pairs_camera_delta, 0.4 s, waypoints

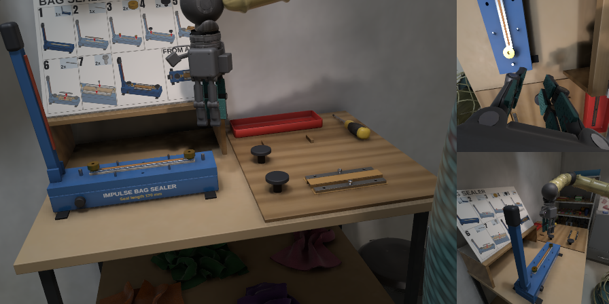R -35 -82 927, 7 91 40, 28 -40 87, 35. Base. Camera 435, -7 -92 -40

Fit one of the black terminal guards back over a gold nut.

position x=+77 y=+24 z=+38 rotation rx=-2.0 ry=-22.7 rz=-10.5 grip=+29 | base forward=+0 left=+0 turn_left=+0.0
